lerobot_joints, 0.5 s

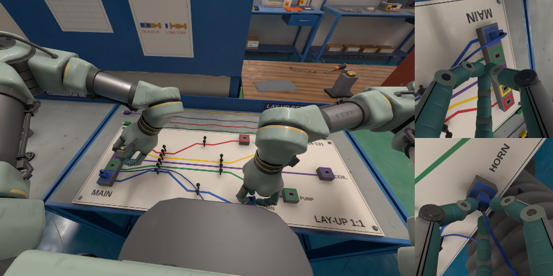R joints 94 29 -92 141 -115 103 79, 279 -100 905, -10 0 -99, -99 -1 10, 19, tips 0 -17 146, 15 8 147, -15 9 147. L joints 107 34 -115 125 -130 138 142, 349 283 933, -19 61 -77, -23 73 64, 0, tips 0 8 147, 7 -3 146, -6 -3 147. Torso joints 307. Base. Camera 104 8 1339, 66 7 -75, 10 -99 0
{"right_j1.pos": 94.1, "right_j2.pos": 29.3, "right_j3.pos": -92.1, "right_j4.pos": 141.1, "right_j5.pos": -114.7, "right_j6.pos": 102.8, "right_j7.pos": 78.9, "right_grip.pos": 13, "right_thumb_x.pos": 0.0, "right_thumb_y.pos": -17.1, "right_thumb_z.pos": 146.4, "right_index_x.pos": 14.8, "right_index_y.pos": 8.4, "right_index_z.pos": 146.9, "right_middle_x.pos": -15.3, "right_middle_y.pos": 8.8, "right_middle_z.pos": 146.6, "left_j1.pos": 107.2, "left_j2.pos": 33.8, "left_j3.pos": -115.3, "left_j4.pos": 124.9, "left_j5.pos": -129.7, "left_j6.pos": 138.2, "left_j7.pos": 142.1, "left_grip.pos": 0, "left_thumb_x.pos": 0.0, "left_thumb_y.pos": 8.5, "left_thumb_z.pos": 146.6, "left_index_x.pos": 6.8, "left_index_y.pos": -2.6, "left_index_z.pos": 146.4, "left_middle_x.pos": -6.4, "left_middle_y.pos": -3.0, "left_middle_z.pos": 146.5, "t1.pos": 307.0, "forward.pos": 0.0, "left.pos": 0.0, "turn_left.pos": 0.0}

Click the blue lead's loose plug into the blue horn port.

{"right_j1.pos": 94.1, "right_j2.pos": 29.4, "right_j3.pos": -92.3, "right_j4.pos": 140.7, "right_j5.pos": -114.8, "right_j6.pos": 102.7, "right_j7.pos": 78.5, "right_grip.pos": 0, "right_thumb_x.pos": 0.0, "right_thumb_y.pos": -10.8, "right_thumb_z.pos": 145.4, "right_index_x.pos": 7.3, "right_index_y.pos": 4.4, "right_index_z.pos": 145.1, "right_middle_x.pos": -9.2, "right_middle_y.pos": 4.7, "right_middle_z.pos": 144.8, "left_j1.pos": 107.2, "left_j2.pos": 33.8, "left_j3.pos": -115.3, "left_j4.pos": 124.8, "left_j5.pos": -129.7, "left_j6.pos": 138.2, "left_j7.pos": 142.1, "left_grip.pos": 0, "left_thumb_x.pos": 0.0, "left_thumb_y.pos": 3.6, "left_thumb_z.pos": 144.9, "left_index_x.pos": 2.8, "left_index_y.pos": -0.4, "left_index_z.pos": 144.1, "left_middle_x.pos": -2.1, "left_middle_y.pos": 0.2, "left_middle_z.pos": 143.8, "t1.pos": 307.0, "forward.pos": 0.0, "left.pos": -0.1, "turn_left.pos": 0.0}
